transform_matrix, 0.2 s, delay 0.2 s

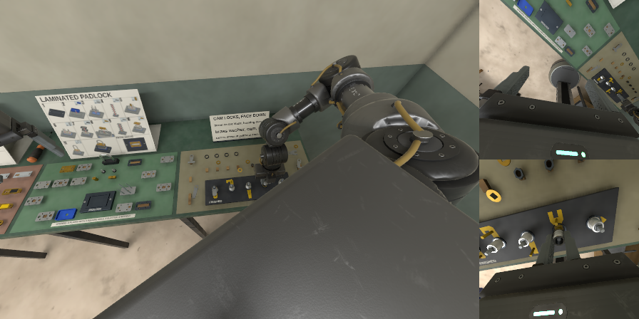R 305 -324 53, 0 0 -100, -49 -87 0, 21. L 549 228 406, 0 0 -100, 0 -100 0, 110. Head -36 58. Camera 107 -41 745, 43 -31 -85, -58 -81 0
right matrix: 0.874 -0.486 0.000 0.305 -0.486 -0.874 0.001 -0.324 0.000 -0.001 -1.000 0.053; gripper: 0.021
left matrix: 1.000 0.000 -0.001 0.549 0.000 -1.000 0.000 0.228 -0.001 0.000 -1.000 0.406; gripper: 0.110
head: -0.624 1.007

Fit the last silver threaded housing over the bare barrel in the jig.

right matrix: 0.874 -0.486 0.000 0.305 -0.486 -0.874 0.001 -0.324 0.000 -0.001 -1.000 0.034; gripper: 0.000
left matrix: 1.000 0.002 -0.001 0.549 0.002 -1.000 0.000 0.228 -0.001 0.000 -1.000 0.406
head: -0.622 1.007
